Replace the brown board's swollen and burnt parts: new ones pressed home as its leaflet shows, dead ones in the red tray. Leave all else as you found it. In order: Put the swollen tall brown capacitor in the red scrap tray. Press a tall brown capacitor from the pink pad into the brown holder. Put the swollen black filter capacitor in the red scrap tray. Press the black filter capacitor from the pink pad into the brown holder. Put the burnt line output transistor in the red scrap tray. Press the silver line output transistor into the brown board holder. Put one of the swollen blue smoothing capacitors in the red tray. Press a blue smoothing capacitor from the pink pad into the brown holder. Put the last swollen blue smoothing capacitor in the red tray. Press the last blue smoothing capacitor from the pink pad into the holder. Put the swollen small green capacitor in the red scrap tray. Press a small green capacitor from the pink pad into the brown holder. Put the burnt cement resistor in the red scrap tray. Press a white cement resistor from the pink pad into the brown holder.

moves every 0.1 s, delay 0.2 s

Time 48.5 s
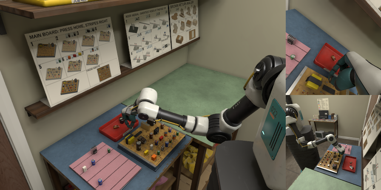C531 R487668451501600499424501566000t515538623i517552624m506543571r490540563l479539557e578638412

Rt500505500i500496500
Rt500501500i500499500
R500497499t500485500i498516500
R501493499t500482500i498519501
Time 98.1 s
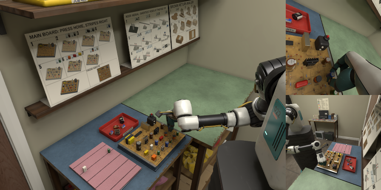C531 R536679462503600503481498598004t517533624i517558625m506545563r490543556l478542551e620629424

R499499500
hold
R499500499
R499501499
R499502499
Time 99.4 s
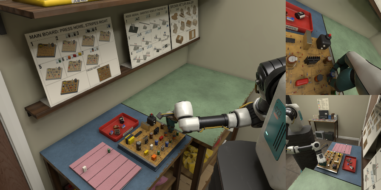C531 R537681462503600503478498598004t516533624i517558625m506545563r490543556l478542551e621629423

R499499499
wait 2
Rt501508498i501492498
R499498499t500501500i500499500
Rt500498500i500502500
R499497499t500496500i500504500
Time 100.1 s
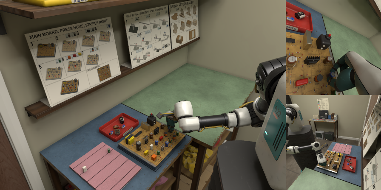C531 R537681462503600503478498598004t516533624i517559626m506545563r490543556l478542551e621628424

R499494499t500494500i499507500m500500502r500499502l500499501
R499490498t500494500i499507500m500498507r500500504l501497503
R499486496t499498500m500499504r500499505l501498505
R499483492t499500500i499502499m500499506r500497505l500499503
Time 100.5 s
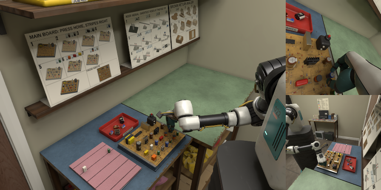C531 R536679462503600503478498598012t516528624i516564626m506545564r490543557l478541552e621628424

R498485482499500501500m500500505r500497504l500500502
R497490472499501501500i499500500m500500505r500498503l500500502
R496497464499502501500m500500503r500500502
R496503463498502501500m500500502r500500502l501500502
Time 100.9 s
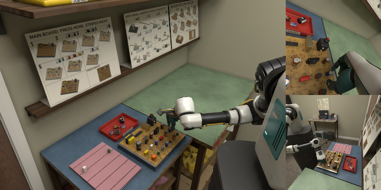C531 R536673457502600502478498598014t515526624i515568625m506544572r490540563l478539556e622627425

R497509471i500499500
R498513482r500500502l500500502
R499514492500500501500l500500502
R499512498
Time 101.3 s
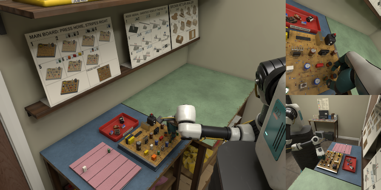C531 R535676443501600500481500598014t515526624i515568626m506543574r490540565l479539558e618639406

R500509500
R500505499
hold
hold
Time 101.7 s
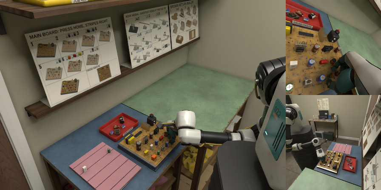C531 R535681442500600500481500598014t515526624i515568625m506543574r490540566l478539560e618640401

R499499499
hold
Rt500504500i500495500
R499500499
Rt500504500i500494500
R499500499t500504500i501494500
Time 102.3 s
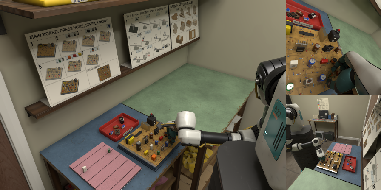C531 R535681442500600500481500598011t515528624i515565626m506543574r490540566l478539560e619640400

Ri501494500
Rt500504500i501494500
Rt500504500
R500498499t499500500i500497499
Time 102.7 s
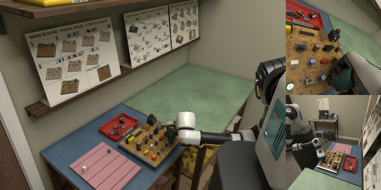C531 R535682442500600500481500598004t515532624i516559626m506544574r490540566l478539560e618641400

R500497499t500505498i501492497m500500499r500501499l500500499
R500494499t501510496i502487495m500500497r500500497l501500497
R499490500t501514495i502485494
R494485503500499500500m500500497r500500497l501501497
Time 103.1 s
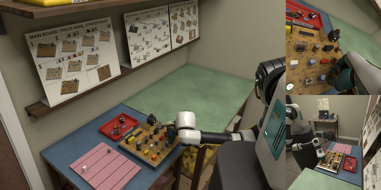C531 R535681442500600500481500598002t515533624i516557626m506544574r490540566l478539559e619640400

R488480508500498500500m500500497r500500497l501501497
R478478516500495499500t502514496m500500497r500500497
R468478524500493499500m500500497r500500497l500500498
R461480530500491500500
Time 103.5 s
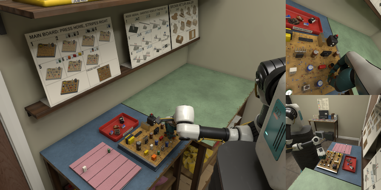C531 R532674445500600500478500598001t515534624i516556625m507544570r490540562l479540555e617640405

R456483534500490500500i502487495m500500497r500501497l500500498
R454489535500490500500
R454495535500490500500
R454504535501489501500m500500497r500501498l500501499
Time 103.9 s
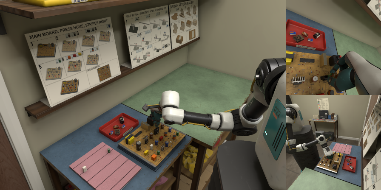C531 R514667459501600500465501594001t515534624i516556625m507544566r490540559l479540553e603636419

R455513535501489501500
R458520533501490501500
R461524530501491501500m500501499r499501499l500501499
R467525525501492501500
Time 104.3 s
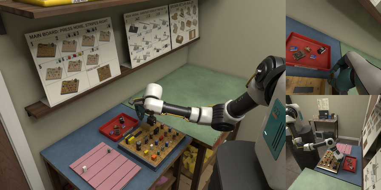C531 R495671475501600499451501587001t515534624i516556625m507544563r490541557l478541552e584633423

R474523519501494501500
R484519511501496501500
R493515504
R499510499
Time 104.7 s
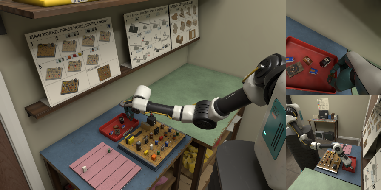C531 R481682486501600499442501581002t515534624i516556625m507545563r490542556l478542551e563628422

R501506498
hold
hold
hold
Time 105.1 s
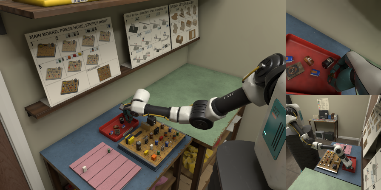C531 R480686486500600500441500581002t515534624i516556625m507545563r490542556l478542551e561628421

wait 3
R502497498
R503497498
hold
hold
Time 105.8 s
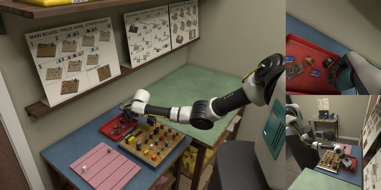C531 R481686486500600500441500581002t515534624i516556625m507545563r490542556l478542551e561628421

Rt502513496i502488496r500501500
Rt501506498i501494498
R501497499t500499500i500500499r500499500
R501496499t500497500i500502500r500499500
R501496499t500496500i499504500
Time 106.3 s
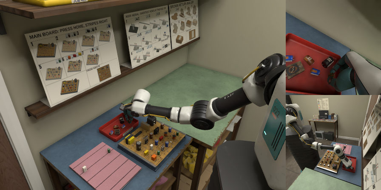C531 R481686486500600500441500581002t515534624i516557625m507545563r490543556l478542551e562628421

R501493499t500495500i499507500m500499503r500499502l500499502
R500489498t500497500m500498504r500499504l500499503
R498485492500501500500t500499500m500499508l501497504
R495482483500502500500t500501500r500500506l501499505
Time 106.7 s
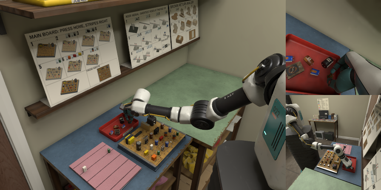C531 R481684486500600500441500581009t515529624i515561625m507545563r490541557l478541551e562628421

R490484469500503500500r500500505
R485488455500505500500m499500502r500500504l500500503
R481492443500507500500m499500502r500500502
R479495437500508500500m500500502r500500502l500500502
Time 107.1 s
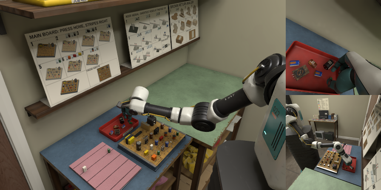C531 R478678479500600500444500583011t515528624i515565625m507544571r490540563l479539557e563630418

R478498435500508499500m500500502
R478500435500507499500m500500502
R480501440500507500500
R483501449500506500500
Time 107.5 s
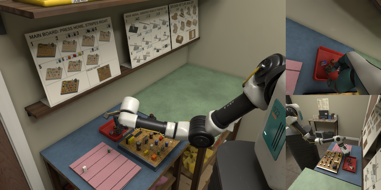C531 R469677453500600500453500588010t515529624i515565625m506543573r490540566l478539559e555635400

R489501465500504500500
R493500479
R498500490500501500500
hold
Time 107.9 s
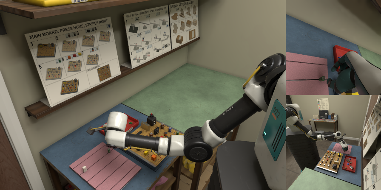C531 R462678432500600500461500592010t515529624i515565625m506543574r490540566l478539559e548633384

hold
R500498499
hold
hold
R501501499
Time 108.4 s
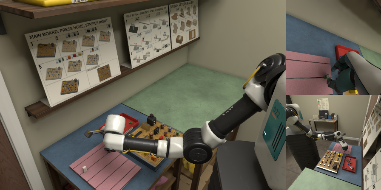C531 R461678429500600500462500593010t515529624i515565625m506543574r490540566l478539559e548633383

R501504499
R501506499500501500500
R501507499
R501508499500501500500
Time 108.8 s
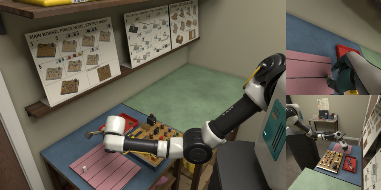C531 R461680429500600500462500593010t515529624i515565625m506543574r490540566l478539559e548633383

R501508499500501500500
R501506499
R500503499
hold
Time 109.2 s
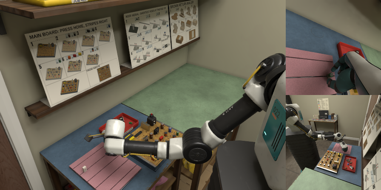C531 R461684429501600500464500593010t515529624i515565625m506543574r490540566l478539559e547633383

R500498499500501501500
R501498499
R501498499500500500500
R501498499
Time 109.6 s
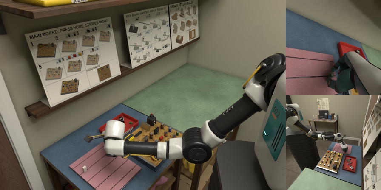C531 R461685429500600500464500593010t515529624i515565625m506543574r490540566l478539559e547633383

Rt500504500i500496500
hold
Rt500504500i500496500
Rt500504500i501495500
hold
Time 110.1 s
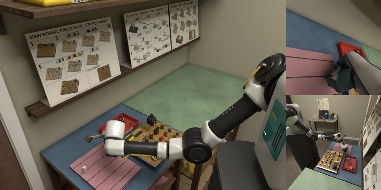C531 R461685429500600500464500593006t515531624i515562625m506543574r490540566l478539559e547633383

Rt500503500i501495500
Ri500497499
Rt501508497i501491497m500500498r500500498l501500498
Rt501514495i502486495m500500497r500500497
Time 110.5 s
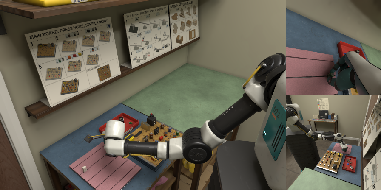C531 R461685429500600500464500593002t515534624i516559626m506543574r490540566l478539559e547633383

Rt502515494i503486494m500500497l501500497
Rt502516495i503485494m500500497r500500497
R501496499t502515495m500500497r500500497l501500498
R501493499m500500497l500500498
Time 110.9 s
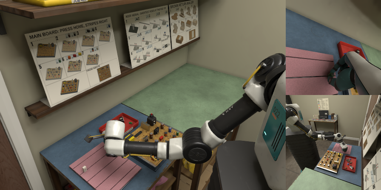C531 R461685429500600500464500593000t515535624i516558625m506544572r490540564l479540557e547633383

R501490499m500500497r500500497l500500498
R501489499
R500491499m500500497r500501497l500501498
R500493499
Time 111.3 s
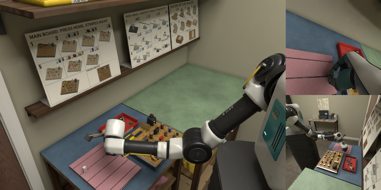C531 R461683429500600500464500593000t515535624i517557625m506544568r490540561l479540555e547633383

Rm500500497r500501498l500501498
R501497499
Rm500501498r500501498l500501498
hold
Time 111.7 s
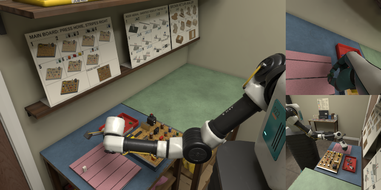C531 R461680429500600500464500593000t515535624i517557625m506544565r490541558l478541553e547633383

R501497499
R502495499
R506491500
R516486502
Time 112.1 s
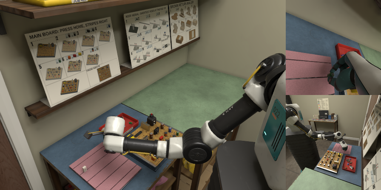C531 R461680429500600500464500593001t515535624i517557625m506545563r490542556l478542551e547633383

R527482504501501500500t503515495i501486495r499501500
R540479506501502500500
R551478508501503500500
R558480509501503500500
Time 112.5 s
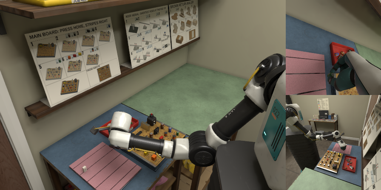C531 R469674431500600501465499594001t515535624i516558625m506545563r490542556l478542551e553636383

R560484509501503499500
R560490509500503499500
R559495510500503499500
R560501510501503499500
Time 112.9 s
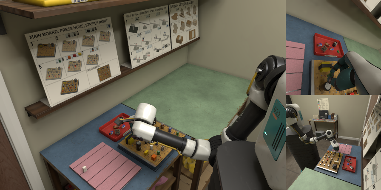C531 R494667435499600502469498595001t516536624i516558625m506545563r490543556l478542551e572644385

R559506509501503499500
R555510508501503499500
R550512508
R539514506
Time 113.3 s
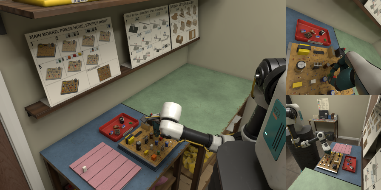C531 R520669439500600503473497596001t516536624i516558625m506545563r490543556l478542551e597646393

R526515504500501500500
R512514501
R503513500500501499500
R500509499
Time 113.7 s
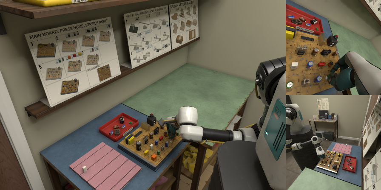C531 R535675442500600503475497597001t516536624i516558625m506545563r490543556l478542551e619640401

R499505499
hold
hold
hold
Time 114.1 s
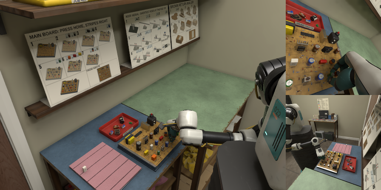C531 R535679442501600503476497597001t516536624i516558625m506545563r490543556l478542551e620640400

hold
R499499499
R498500499
R497500500
R498499500
hold
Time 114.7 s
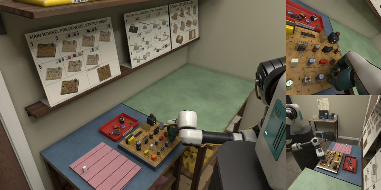C531 R535679442501600503476497597001t516536624i516558625m506545563r490543556l478542551e620640400

hold
R499499499501499500500
R499499498501496500500
R500499498500495500500
R500499499
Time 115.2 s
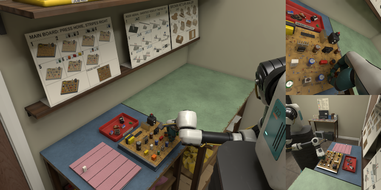C531 R535679442501600504474497597001t516536624i516558625m506545563r490543556l478542551e620640400

R500500500
hold
R499500499
R499501499
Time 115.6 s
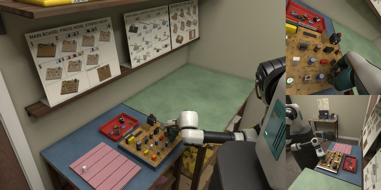C531 R535679442501600504471497596001t516536624i516558625m506545563r490543556l478542551e621639401

R499502499
R499503499
R499503499
R499503499
